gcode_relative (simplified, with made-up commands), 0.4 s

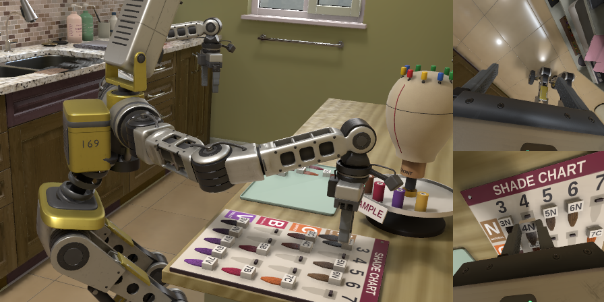R 380 -624 69, 0 0 -100, -66 -75 0, 29. L 405 343 180, 0 0 -100, 0 -100 0, 110. Base. Camera -238 -1503 568, 35 89 -31, 94 -35 5

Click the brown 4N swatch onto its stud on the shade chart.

T1 G91 G1 X3.0 Y-0.5 Z-20.6 A0.0 B0.0 C0.4 S0.2
